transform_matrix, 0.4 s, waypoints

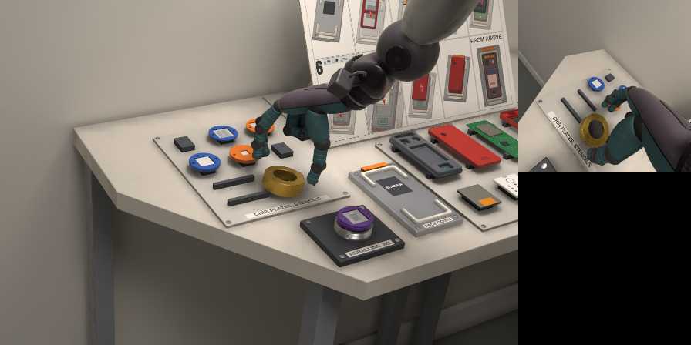R 554 147 48, -1 16 -99, 91 41 5, 73, tips 15 3 124, 24 91 126, 6 91 125, -10 40 66, -21 39 60. Base. Camera -221 682 608, 72 -46 -53, -49 -87 9
matrix: -0.409 0.912 -0.013 0.554 0.900 0.406 0.161 0.147 0.152 0.054 -0.987 0.048; gripper: 0.073; thumb: 0.015 0.003 0.124; index: 0.024 0.091 0.126; middle: 0.006 0.091 0.125; ring: -0.010 0.040 0.066; little: -0.021 0.039 0.060
base: 0.000 0.000 0.000

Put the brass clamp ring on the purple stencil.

matrix: -0.408 0.913 -0.019 0.554 0.899 0.405 0.167 0.148 0.160 0.051 -0.986 0.040; gripper: 0.066; thumb: 0.015 0.007 0.124; index: 0.024 0.087 0.126; middle: 0.006 0.087 0.125
